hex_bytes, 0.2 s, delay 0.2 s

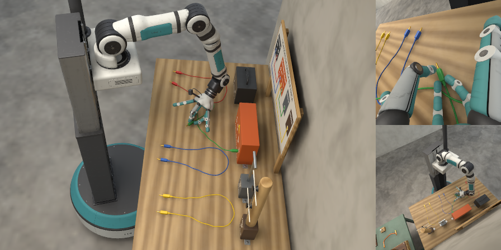R 96 1575 1257, -52 66 -54, 46 75 47, 26, tips 0 -20 147, 112 -37 130, 14 17 146, -13 16 145, -113 -37 129. Base. Camera 1600, 4 79 61, 100 -5 0

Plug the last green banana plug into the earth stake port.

800800800800800800FFF8008677AC7B98148467BE7A87B983E7A47BA82880F81C800800800
